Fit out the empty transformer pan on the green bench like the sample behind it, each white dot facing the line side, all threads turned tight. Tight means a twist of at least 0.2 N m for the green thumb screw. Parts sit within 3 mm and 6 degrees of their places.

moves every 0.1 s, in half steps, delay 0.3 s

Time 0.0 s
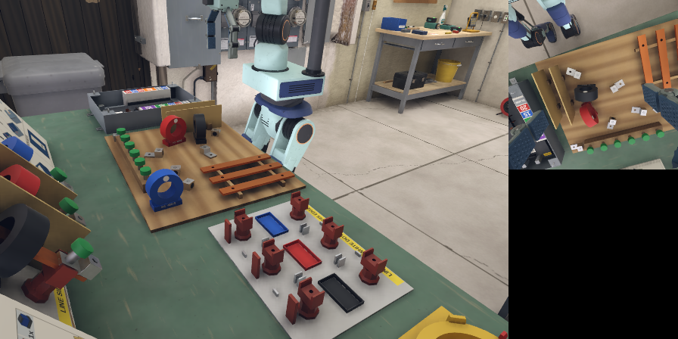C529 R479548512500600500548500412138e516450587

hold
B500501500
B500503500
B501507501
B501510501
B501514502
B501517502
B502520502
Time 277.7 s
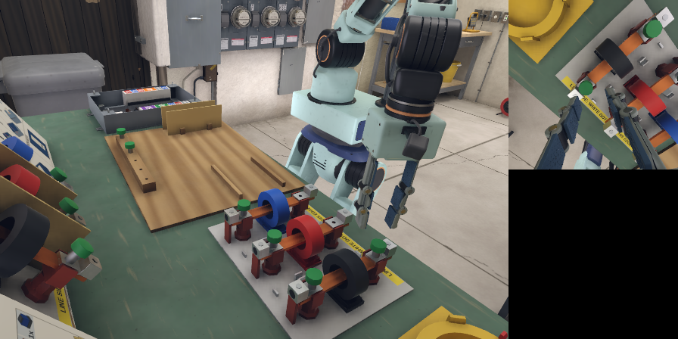C529 R556583371499600500401499489041e581477447

R398510578500430500500
R401508575500430500500
R398508575500428500500
R398510575500428500500
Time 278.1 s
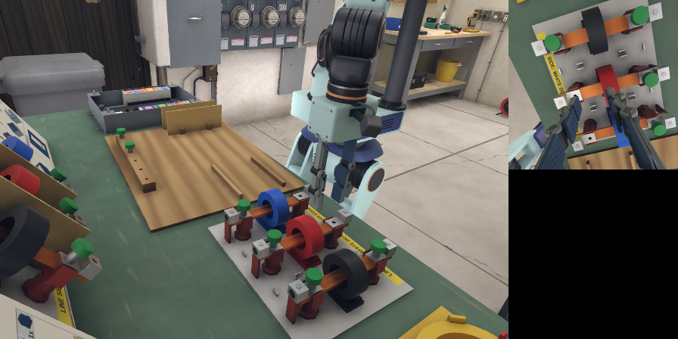C529 R536584386499600499417499444041e569469454

R398510578501428502500
R399510576501430502500
R399510576501430502500
R398510575500430500500
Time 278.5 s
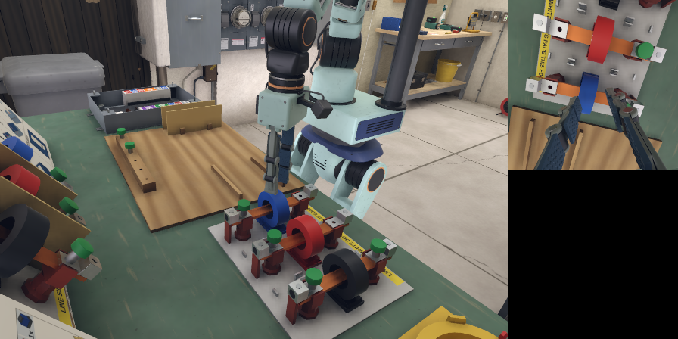C529 R514587403500600499457499410041e555464461

R398510575500428500500
R398510575501428502500
R398510575501430502500e443510522
R398510575500430500500e441512523
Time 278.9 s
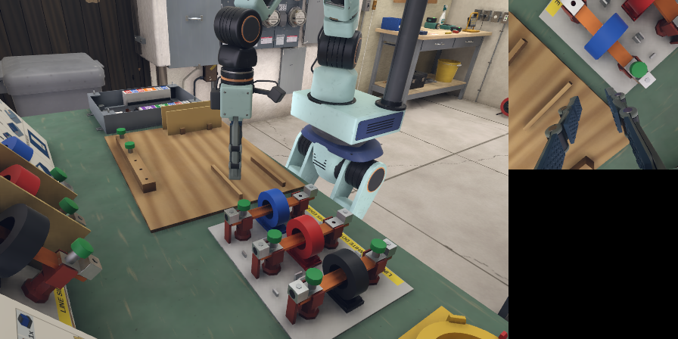C529 R492589419501600499507499400041e542464467

R399510576500430500500
R398510578499428503500
R397508576499428503500
R397508576499428503500
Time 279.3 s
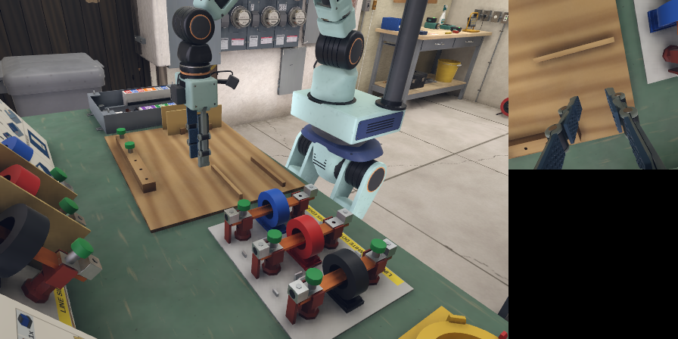C529 R469591435501600500557499418041e529466472

R398510578501430502500
R399510576501430502500
R402510573499430503500
R405510570499434503500
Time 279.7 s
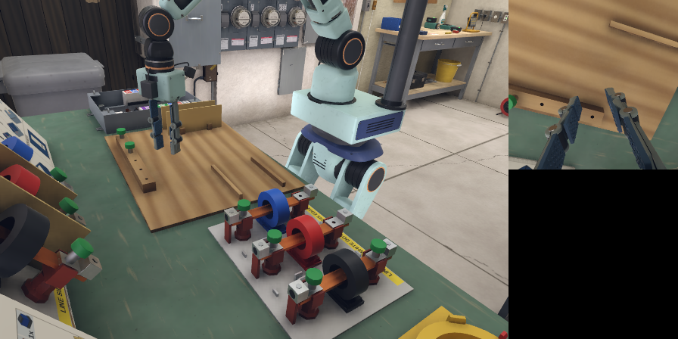C529 R447593452501600500591499458041e514471480

R422508560499446503500
R439506546501458502500
R462502529501472502500
R475502516501482502500
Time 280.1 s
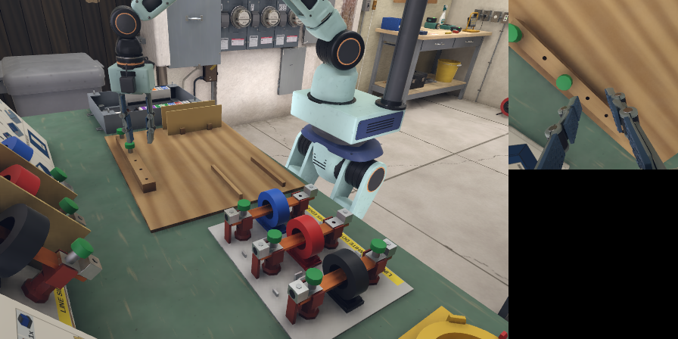C529 R426595468501600501600499506041e500480490

R487502509499490503500
R493502504
R497500502500498500500
R500498500
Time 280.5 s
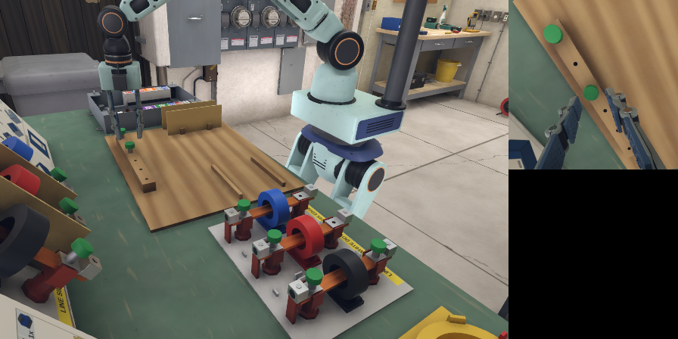C529 R418596473501600501597499525041e494486495

hold
hold
R500516500
R500530500
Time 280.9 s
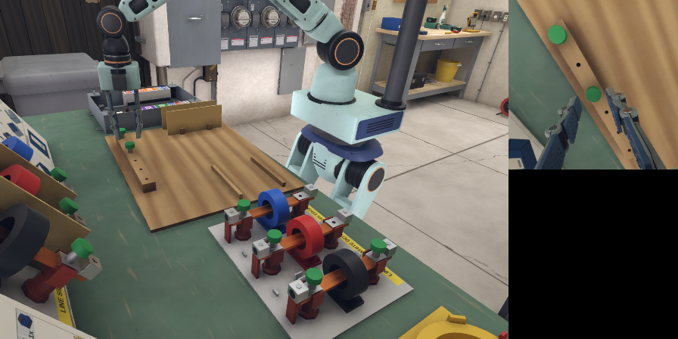C529 R418596474501600501596499527041e493486495

R500534500
R500526500
R500518500
R500510500
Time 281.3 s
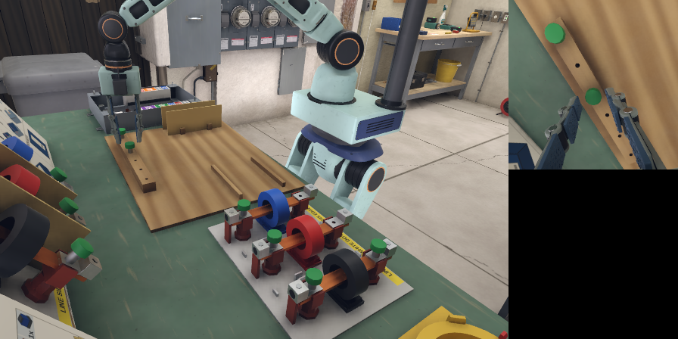C529 R418600474500600501596499527041e492488495

hold
hold
R500500500500500500460
hold
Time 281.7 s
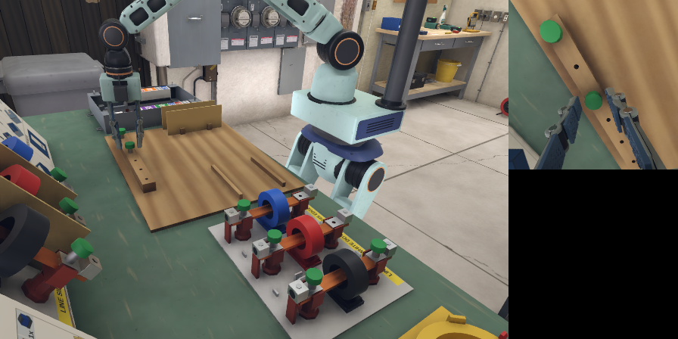C529 R418603474500600501596499527041e491489495

hold
hold
hold
hold
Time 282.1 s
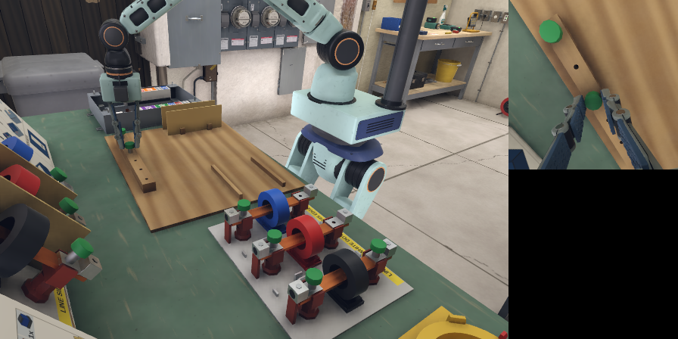C529 R418603474500600501596499527026e491490495

R500482500
R502464499
R506448498500496500500
R516446492500488500500
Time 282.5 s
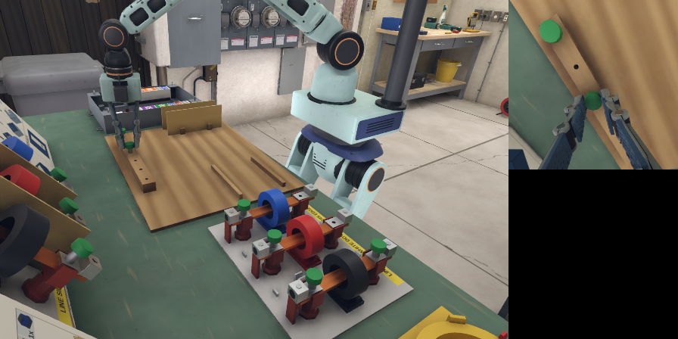C529 R418603474500600501596499527025e491490495

R543462477500470500500
R571482462500450500500
R595492451500434500500
R605492445500424500500
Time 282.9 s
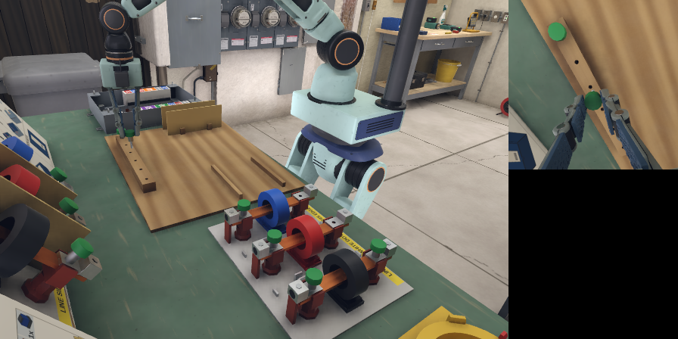C529 R420593472500600501594500533025e495484496

R611492443500420500500
R611494443502422499500
R609494444501422497500
R611492443501420497500
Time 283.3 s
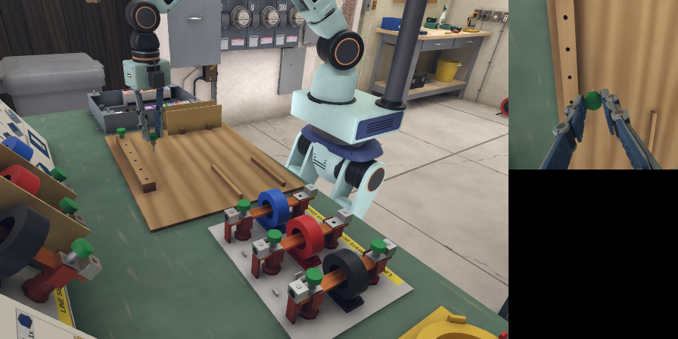C529 R441591462499600500566500575025e505473496

R609492444499422498500
R609492444499422498500
R606492444501422497500
R608494443502422499500
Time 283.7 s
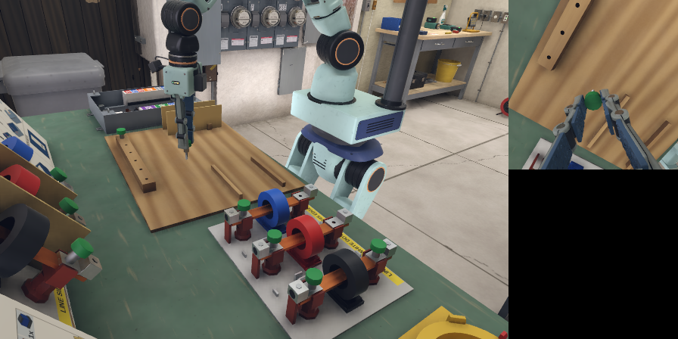C529 R465589450499600501512500599025e516465496

R609494444501422497500
R609492444499422498500e531488485
R609492444499422498500
R608494443499422498500
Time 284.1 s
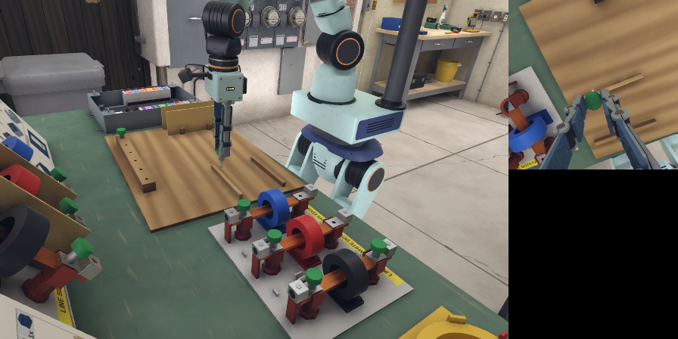C529 R489588438499600501455499589025e524461495

R606494444501422497500
R606494446501424497500e487510480
R593496452500436500500e470518483
R573502462499448498500e459526484
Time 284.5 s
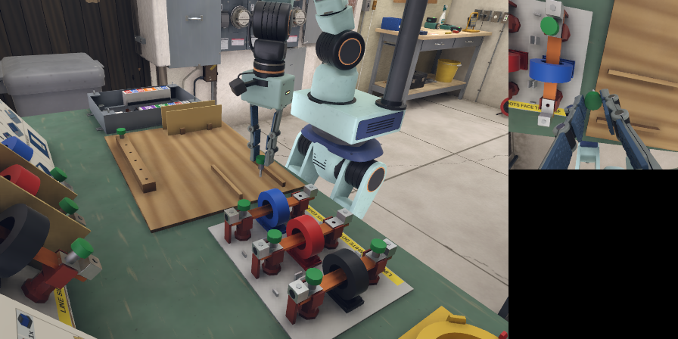C529 R512586426499600500413499549025e529459491

R546512475499466498500e457528485
R520522487499484498500e459528488
R507520496e467522493
R500514500e479514497
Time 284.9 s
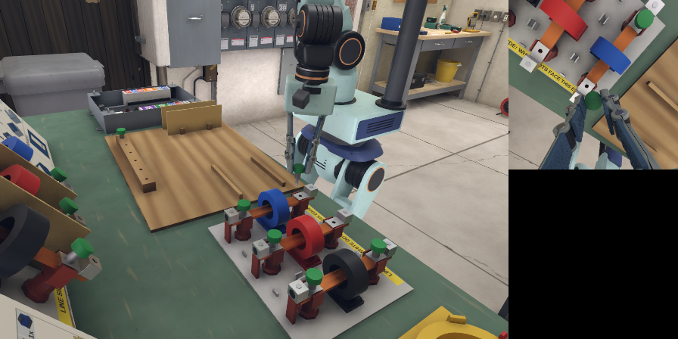C529 R531586416499600501400499506025e525462486

hold
hold
hold
R500504500
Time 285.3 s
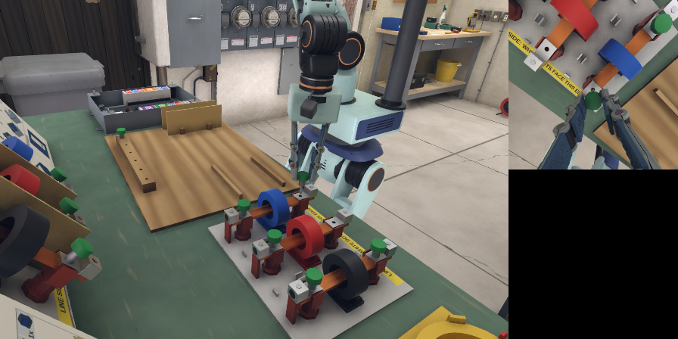C529 R532590416500600500400500502025e518467484

R500510500
R500512500
R500510500
R500508500
hold
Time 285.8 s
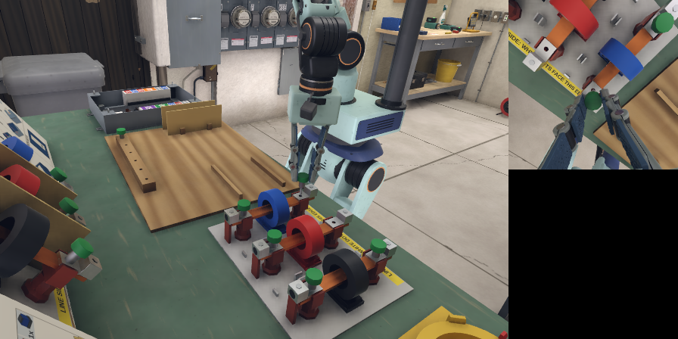C529 R532591415500600500400500502025e517467484

R500502500
hold
hold
hold
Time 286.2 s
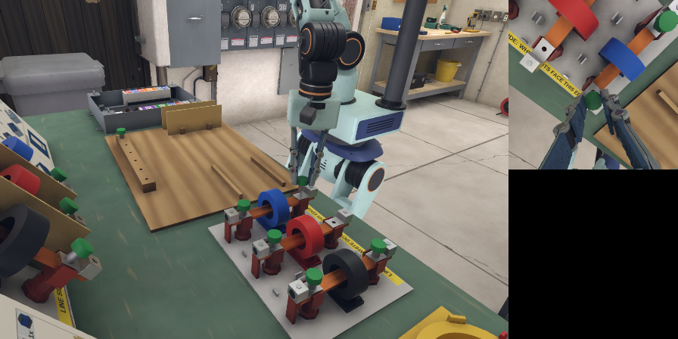C529 R532593415500600500400500502025e517468483

R500506500
R500514500
R500518500
R500514500500506500500
R500508500500536500500
R500502500500570500500
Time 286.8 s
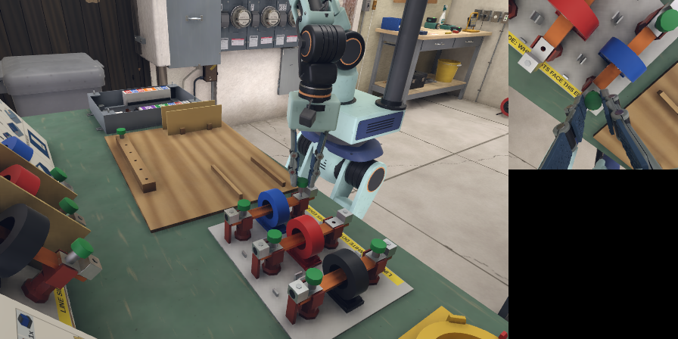C529 R532594416500600500400500502025e517469482

R500502500500598500500
R500502500500610500500
R500502500500616500500
R500502500500616500500
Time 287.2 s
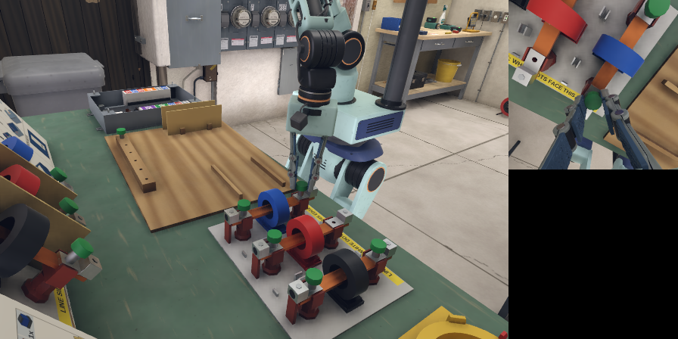C529 R532596415500600500404500528025e519468480

R500502500500616500500
R500502500500618500500
R500502500500618500500
R500502500500616500500
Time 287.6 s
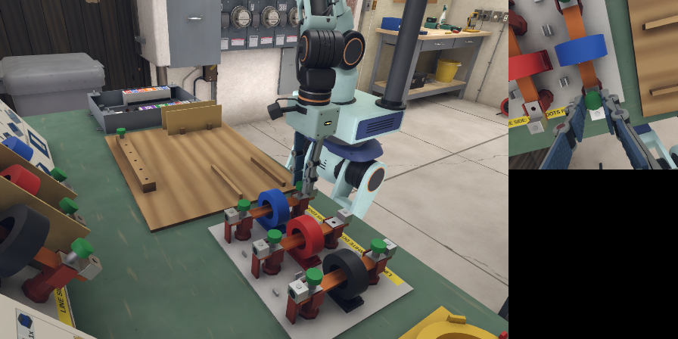C529 R532596415500600500456500590025e527464478

R500502500500616500500
R500502500500616500500
R500502500500614500500
R500502500500616500500
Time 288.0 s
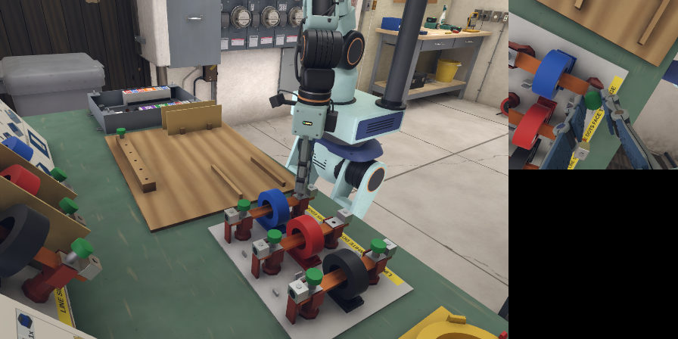C529 R532596415500600500541500591025e535462475

R500502500500616500500
R500502500500616500500
R500502500500618500500
R500502500500616500500
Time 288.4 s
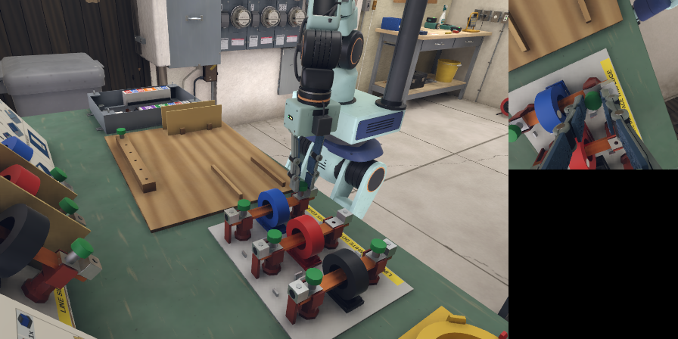C529 R532596415500600500596500527025e542460474

R500502500500618500500
R500502500500616500500
R500502500500616500500
R500502500500616500500
